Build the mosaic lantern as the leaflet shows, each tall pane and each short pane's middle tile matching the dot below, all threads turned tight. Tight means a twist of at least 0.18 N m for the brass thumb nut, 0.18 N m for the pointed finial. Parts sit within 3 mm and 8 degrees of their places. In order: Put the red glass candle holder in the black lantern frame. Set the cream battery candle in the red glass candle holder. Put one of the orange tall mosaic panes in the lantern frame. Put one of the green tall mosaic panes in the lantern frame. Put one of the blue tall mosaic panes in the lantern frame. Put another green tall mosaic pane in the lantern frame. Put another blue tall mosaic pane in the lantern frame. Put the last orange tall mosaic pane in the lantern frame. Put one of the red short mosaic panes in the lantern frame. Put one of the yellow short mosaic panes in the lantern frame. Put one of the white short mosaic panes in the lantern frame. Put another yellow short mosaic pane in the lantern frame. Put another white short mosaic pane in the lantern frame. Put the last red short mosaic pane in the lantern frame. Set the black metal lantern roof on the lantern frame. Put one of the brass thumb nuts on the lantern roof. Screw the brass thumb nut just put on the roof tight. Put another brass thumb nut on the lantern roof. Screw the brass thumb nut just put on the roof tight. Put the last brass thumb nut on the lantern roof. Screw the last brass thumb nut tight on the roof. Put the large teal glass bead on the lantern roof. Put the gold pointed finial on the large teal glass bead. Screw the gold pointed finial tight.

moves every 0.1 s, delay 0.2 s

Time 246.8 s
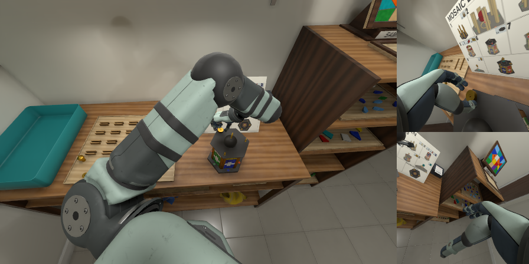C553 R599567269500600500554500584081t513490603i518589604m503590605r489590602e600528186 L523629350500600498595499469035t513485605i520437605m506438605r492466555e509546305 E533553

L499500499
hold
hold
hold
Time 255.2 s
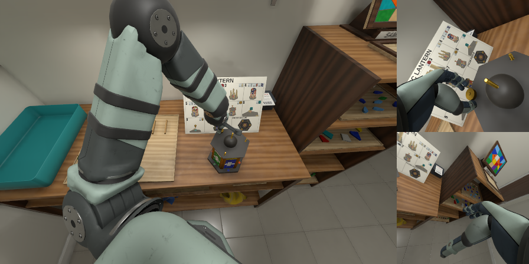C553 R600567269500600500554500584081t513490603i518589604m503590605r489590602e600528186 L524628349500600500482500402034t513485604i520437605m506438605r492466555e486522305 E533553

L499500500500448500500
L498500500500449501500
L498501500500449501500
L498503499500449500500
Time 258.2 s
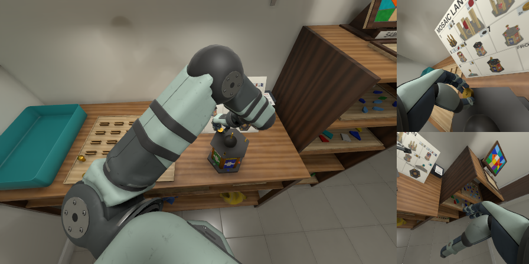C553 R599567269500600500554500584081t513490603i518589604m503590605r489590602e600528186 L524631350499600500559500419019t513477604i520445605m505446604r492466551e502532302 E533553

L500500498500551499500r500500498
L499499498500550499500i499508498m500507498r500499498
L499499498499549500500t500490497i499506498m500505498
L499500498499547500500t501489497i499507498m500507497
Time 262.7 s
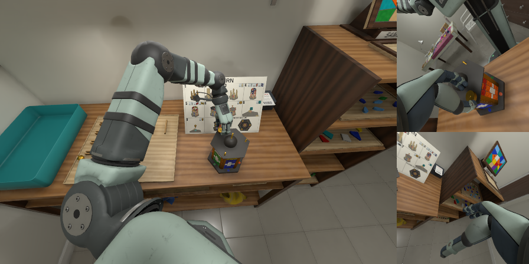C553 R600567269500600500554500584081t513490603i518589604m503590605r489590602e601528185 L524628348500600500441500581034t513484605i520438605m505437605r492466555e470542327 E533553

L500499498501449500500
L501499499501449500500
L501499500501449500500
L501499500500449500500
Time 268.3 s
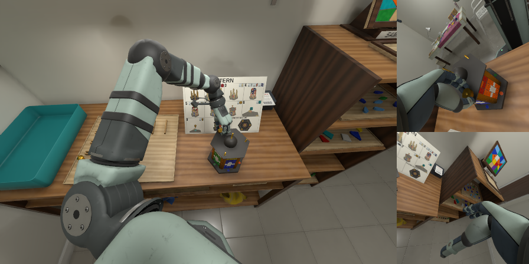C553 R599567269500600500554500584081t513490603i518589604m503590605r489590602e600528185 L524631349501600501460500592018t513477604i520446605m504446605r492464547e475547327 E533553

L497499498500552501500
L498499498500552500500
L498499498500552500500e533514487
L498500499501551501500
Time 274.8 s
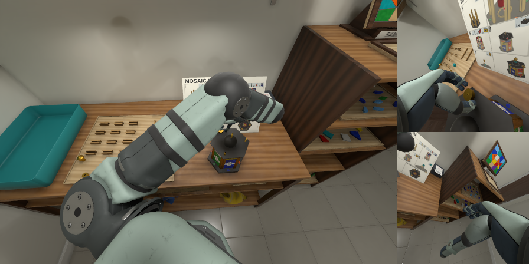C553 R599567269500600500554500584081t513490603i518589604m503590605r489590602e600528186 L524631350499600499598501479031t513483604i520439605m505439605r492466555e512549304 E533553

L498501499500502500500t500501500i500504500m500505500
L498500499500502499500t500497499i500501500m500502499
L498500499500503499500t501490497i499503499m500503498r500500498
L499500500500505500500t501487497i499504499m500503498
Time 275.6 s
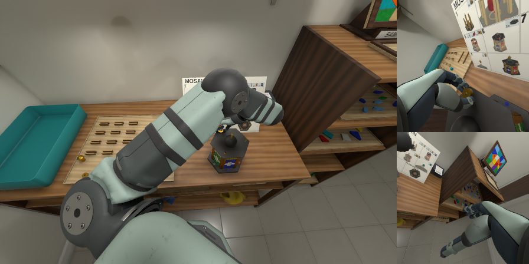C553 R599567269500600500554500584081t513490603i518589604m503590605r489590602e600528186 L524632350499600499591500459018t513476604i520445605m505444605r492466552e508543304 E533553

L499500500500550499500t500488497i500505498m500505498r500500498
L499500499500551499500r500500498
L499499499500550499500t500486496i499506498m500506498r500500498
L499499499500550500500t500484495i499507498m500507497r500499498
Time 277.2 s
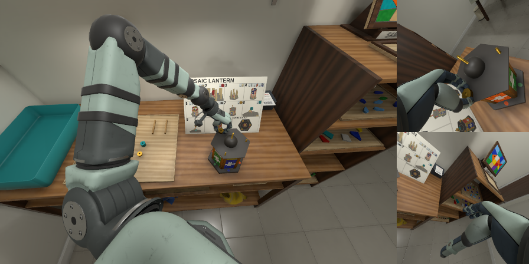C553 R600567269500600500554500584081t513490603i518589604m503590605r489590602e601528185 L524631348501600500404500527018t512476604i519446605m505445605r492464547e464536324 E533553

L499499498500550500500
L498499498500551500500
L498499498500551500500
L499499497500551501500
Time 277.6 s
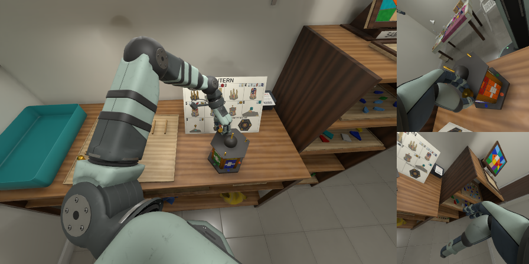C553 R600567269500600500554500584081t513490603i518589604m503590605r489590602e600528185 L524631349501600500450500586017t513476604i520447605m505445605r492464547e475547327 E533553

L499499497500550501500
L499499497500550500500
L499499497500544501500
L498499497500535501500
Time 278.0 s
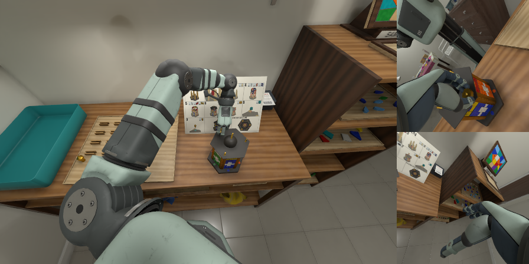C553 R599567269500600500554500584081t513490603i518589604m503590605r489590602e600528185 L523632349501600500526500597017t514476604i520447605m505446604r492464547e488557326 E533553

L498499497500522501500e514504493
Lt497484495m500505498
L498499498500501500500
hold
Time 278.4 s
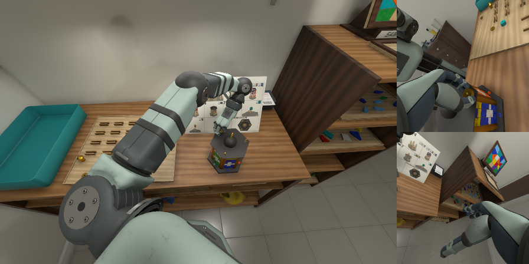C553 R599567269500600500554500584081t513490603i518589604m503590605r489590602e600528185 L523632349500600499565500576017t516477604i520447605m505447604r492464547e495560323 E533553

Lt496485496i499505499m500504499
L498498498t498493498i499502499m500502499
Lt501500500i500500499m500500499
L498497497t500501500i500499500m500499500
L498496498
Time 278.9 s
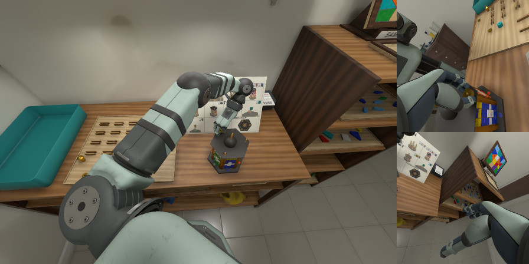C553 R599567269500600500554500584081t513490603i518589604m503590605r489590602e600528185 L524632349500600499566500575019t516477604i520446605m505446605r492464547e495560323 E533553

L498496498500490500500t500500499i500499500m500499500
L498496498500478500500t500501500i500498500m500498500
L498496499500466500500t499504499i500494500m500494500r500501501
L498495499500456500500t498505500i500493501m500494501r500501504
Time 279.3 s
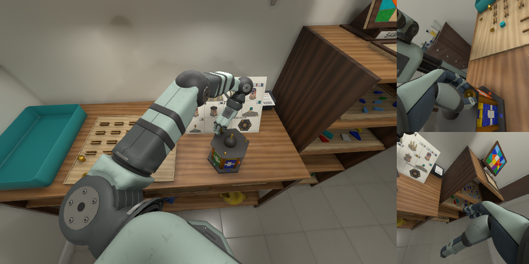C553 R599567269500600500554500584081t513490603i518589604m503590605r489590602e600528185 L524630349500600499557500582022t516480604i520445605m505445604r492464547e492558325 E533553

L498496499500451500500t497503500m500495501r500502506
L499497499500451500500r500501506
L499499498500452500500t498500500i500499500r500501505
L500501498500451500500m500499500
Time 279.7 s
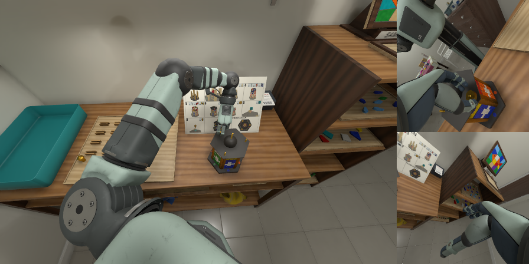C553 R600567269500600500554500584081t513490603i518589604m503590605r489590602e600528185 L524629348500600499493501600033t514484604i520438606m505439605r492466551e479550328 E533553

L500503499501457500500
L499504499501466499500
L499503499500479499500
L500501500500492500500
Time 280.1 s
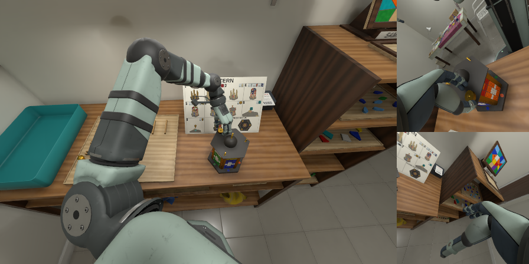C553 R600567269500600500554500584081t513490603i518589604m503590605r489590602e601528185 L524630348500600500431500573034t513484604i520438605m505437605r492467555e469540326 E533553

hold
hold
hold
hold
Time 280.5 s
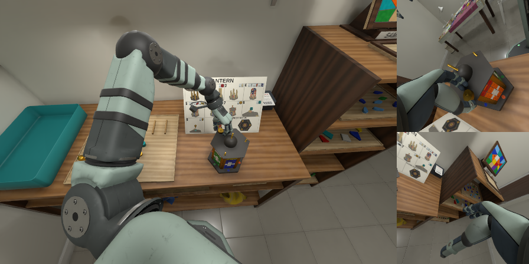C553 R600567269500600500554500584081t513490603i518589604m503590605r489590602e600528185 L524631348500600500422500563034t513484604i520438605m505437605r492467555e468540326 E533553

hold
hold
L500499499
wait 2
L500501500501494499500i500501500m500501500e494501501
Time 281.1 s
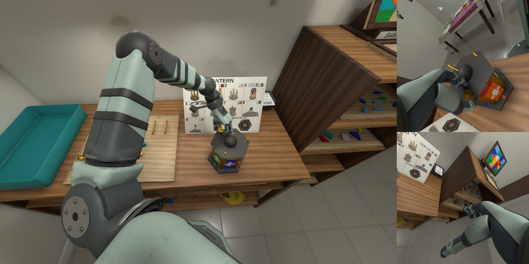C553 R600567269500600500554500584081t513490603i518589604m503590605r489590602e601528185 L524631348500600500422500563034t513484604i520438605m505437605r492467555e468540326 E533553

L501502501501489499500t500496500i500505500m500504500
L500502501500492499500t500495500m500505500
Li500506500m500505500
L499501499t500496500i500506500m500505500
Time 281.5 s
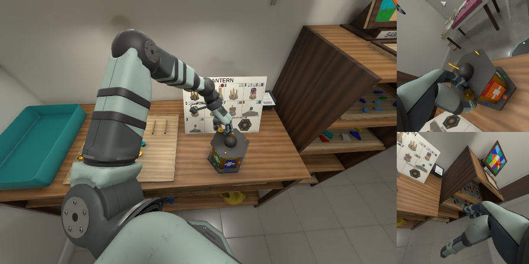C553 R600567269500600500554500584081t513490603i518589604m503590605r489590602e600528185 L525631349501600501417500555029t513482604i520441605m505440605r492467555e466539326 E533553

Lt500501500i500506500m500505500
Li500506500m500505500
Li500501500m500505500
Lt500494499i499504499m500502499
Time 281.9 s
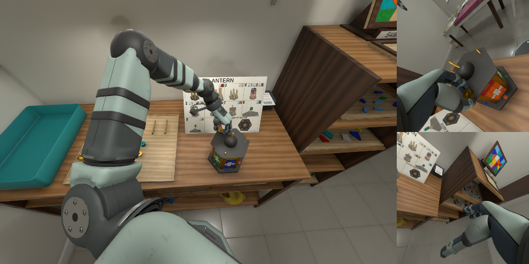C553 R600567269500600500554500584081t513490603i518589604m503590605r489590602e600528185 L525631349501600500416501554022t513481604i520447606m505446605r492467555e466539326 E533553

Lt501480495i498509496m500507496r500499498
L499500500500505500500t502474492i498513495m499510495r500500497
L499499500500511500500t502476492
L499499500501517500500t502475491i498514495m499512495r500500498
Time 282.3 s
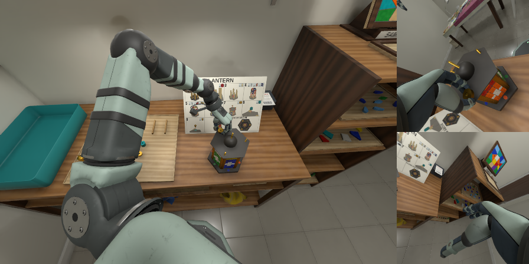C553 R600567269500600500554500584081t513490603i518589604m503590605r489590602e600528186 L525632349501600500418501557018t514478604i520449605m505448605r492466553e466540326 E533553

L499499500501521500500t501472489i497516494m500513494r500500498
L499499500500522500500t500470487i496517493m500514493r500500498
L498499500500521500500t499470487i496518492r500500498
L498499500500521500500t498471487r500500498
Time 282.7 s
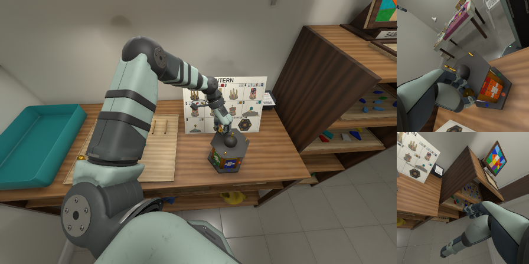C553 R600567269500600500554500584081t513490603i518589604m503590605r489590602e600528186 L524632349501600500438500578016t517477604i520448606m505449605r492466551e471544327 E533553

L499499500500522500500t497471487r500499498
L498499500500522500500
L498499500500522500500
L498499500500519500500t495472487r500499499
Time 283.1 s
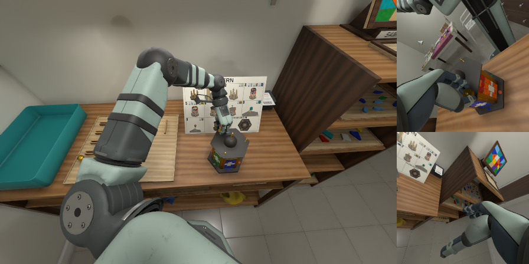C553 R600567269500600500554500584081t513490603i518589604m503590605r489590602e600528185 L524632349501600500466501594016t518476604i520447606m505449605r492465548e476549328 E533553

L498499500500514500500
L498499500500508500500t492472488r500499499
hold
hold
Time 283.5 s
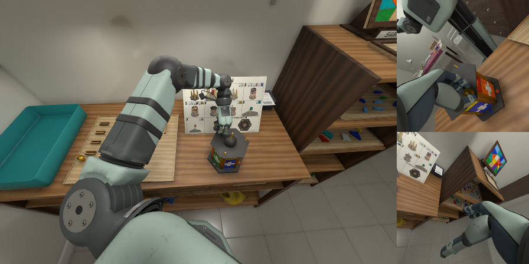C553 R600567269500600500554500584081t513490603i518589604m503590605r489590602e600528185 L524632349501600499487501599015t518476604i521447606m504449605r492464547e480553329 E533553

hold
Lt499486496i497510497m500507497
Lt501500500i500500501m500501500
Lt501500500i500499500m500499500
Lt500500499
Lt500500499i500500499m500499499
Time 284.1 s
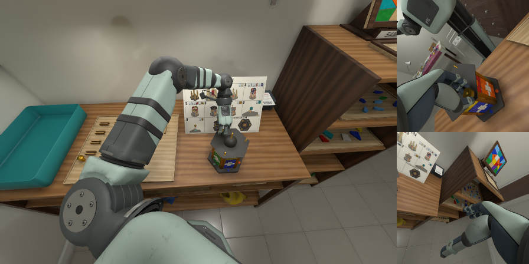C553 R600567269500600500554500584081t513490603i518589604m503590605r489590602e600528185 L524631349501600499487501599018t514477604i522445607m503448605r492464547e480553329 E533553

Lt500501500
Lt500504500i500496499m500495500
Lt499507500i500491499m501490500r500501504
Lt499506501i498492500m501489500r500502505
L499499499t499503501i498496500m502495500r500502506
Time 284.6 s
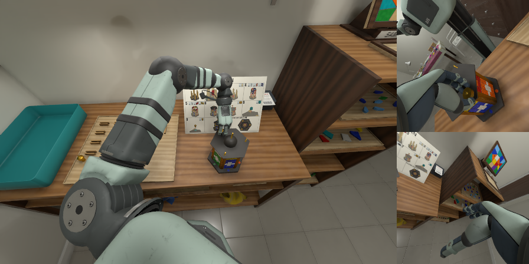C553 R600567269500600500554500584081t513490603i518589604m503590605r489590602e600528185 L524632349501600499488501599025t513480604i522443605m503443605r492464547e480553329 E533553

Lm501500500r500501504
Lr500500503
Lt500499500i500501500
hold
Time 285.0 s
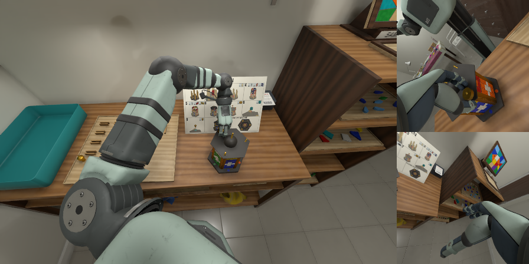C553 R600567269500600500554500584081t513490603i518589604m503590605r489590602e600528185 L524631349501600499488501599035t512485605i520437605m505437605r492466554e480553328 E533553

L499499499
hold
L499498499
L499497499
L499497499
hold
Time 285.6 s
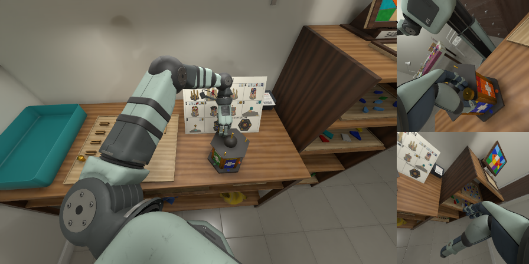C553 R600567269500600500554500584081t513490603i518589604m503590605r489590602e600528185 L524631349501600499488501599034t513484605i520438605m505437605r492466555e480553328 E533553

hold
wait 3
L498500499501502500500t500496500i500503500m500503500
L498501498501504500500t500495500i500505500m500504500
L499502498500504500500t500495500m500504500
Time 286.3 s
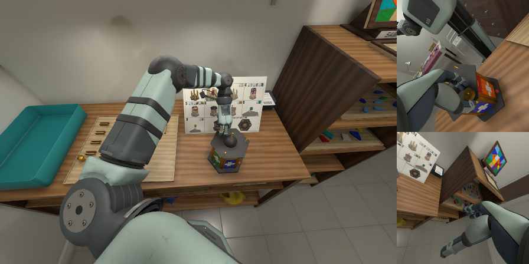C553 R600567269500600500554500584081t513490603i518589604m503590605r489590602e600528185 L524631349501600500489500599033t513483605i520438605m505438605r492466555e480552328 E533553

L499502499t500495500i500505500m500504500
Lt500495500i500504500m500504500
Lt500500499i500505500m500504500
Lt500501500i500505500m500504500
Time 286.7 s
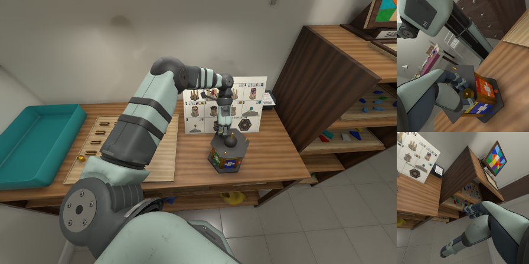C553 R600567269500600500554500584081t513490603i518589604m503590605r489590602e600528185 L524631349501600500492500600022t513478605i520444605m505443605r492466555e481553328 E533553

Lt500492498i499503499m500502499
Lt502478493i498507497m500507497r500500498
L499500500t504468486i498512495m499512494
L499500499501504500500t504468485i498515494m499514493r500500498
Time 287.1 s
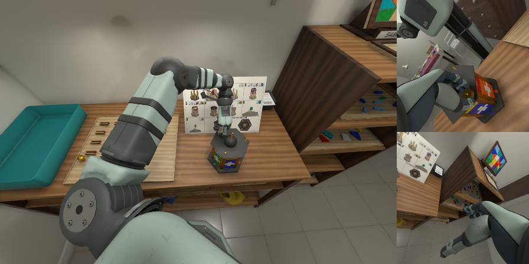C553 R600567269500600500554500584081t513490603i518589604m503590605r489590602e600528185 L524632349501600500492500600019t513477604i520446605m505445605r492466555e481553328 E533553

L499499498501510500500t504469486m500515493r500500498
L499499498500514500500r500500498
L499499498500517500500r500500498
L499499499500519500500t502469486m499514494r500500498
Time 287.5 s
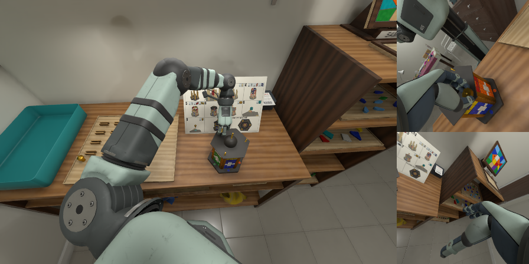C553 R600567269500600500554500584081t513490603i518589604m503590605r489590602e600528185 L524632349501600500505500600016t514475604i520447605m506445604r492466552e483555328 E533553

L499499499500518500500
L498499499500515500500t498470485r500500498
L498499499500512500500
L498499499500507500500
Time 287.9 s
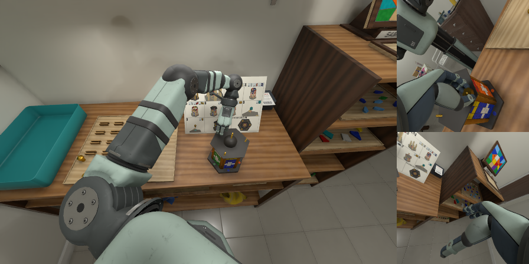C553 R599567269500600500554500584081t513490603i518589604m503590605r489590602e600528185 L524632349501600500531500595015t518474604i520447605m504447604r492466550e488558327 E533553

Lt495471486i498516494r500499498
hold
hold
Lt496485495i498508498m500506498
Lt501500500i499500500m500501500r500501501
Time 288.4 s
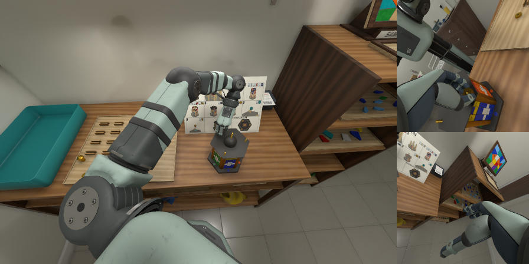C553 R599567269500600500554500584081t513490603i518589604m503590605r489590602e600528185 L524632349501600500536500593015t519474604i521446605m504447604r492465547e489558326 E533553

Lt500501500i499499500m500499500
Li500499500
Lt499500500i500499500m500499500
Li500499500m500499500
Lt499504500i500495500m500495500
Lt496509500i500493500m501490500r500500504
Lt495508500m501493500r500501505
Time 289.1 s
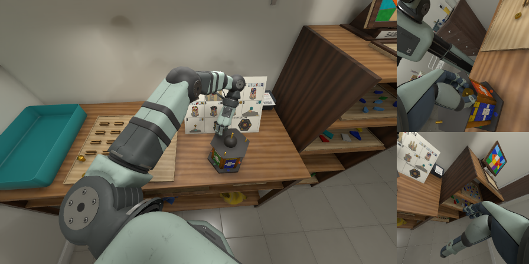C553 R600567269500600500554500584081t513490603i518589604m503590605r489590602e600528185 L524632349501600500536500593020t519477604i520444605m504444605r492466548e489558326 E533553

Lt496504500m501497500r500500505
Lt497501500r500500504
hold
hold
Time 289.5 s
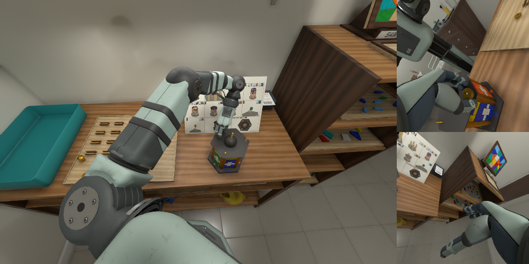C553 R600567269500600500554500584081t513490603i518589604m503590605r489590602e600528185 L524631349501600500536500593035t514484604i520437605m505437605r492467553e489558326 E533553

hold
L499499499
L499498499
Lm500501501
L498497499
hold
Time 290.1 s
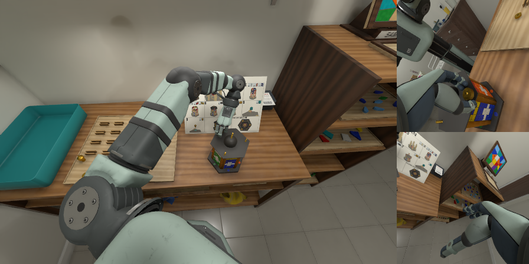C553 R600567269500600500554500584081t513490603i518589604m503590605r489590602e600528185 L524631349501600500536500593035t513485604i520437605m505437605r492466555e489558326 E533553

hold
L499499499
hold
hold
hold
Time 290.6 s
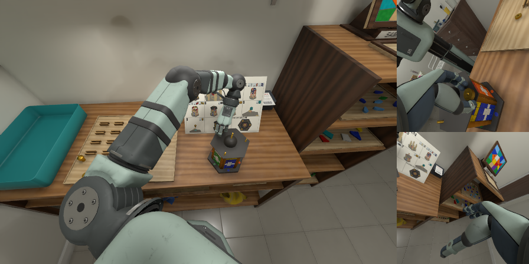C553 R600567269500600500554500584081t513490603i518589604m503590605r489590602e600528185 L524631349501600500536500593034t513485604i520437605m505438606r492466555e489558326 E533553

L498489499t500501500i500498500m500498500
L496479500500498499500
L484481507500491499500
L470488515500483500500t500501500
L458494519500476500500
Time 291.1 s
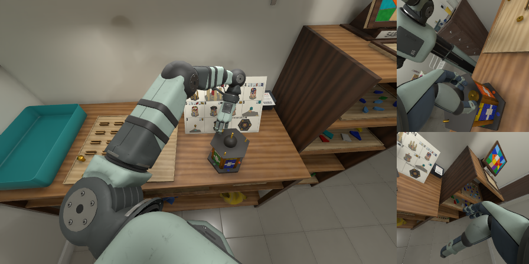C553 R599567269500600500554500584081t513490603i518589604m503590605r489590602e600528186 L521624351501600500531500595037t513485604i520436605m505436606r492466555e484553327 E533553

L450498518500472500500
L447500510500471500500
L446502501500471500500
L448507494500473500500
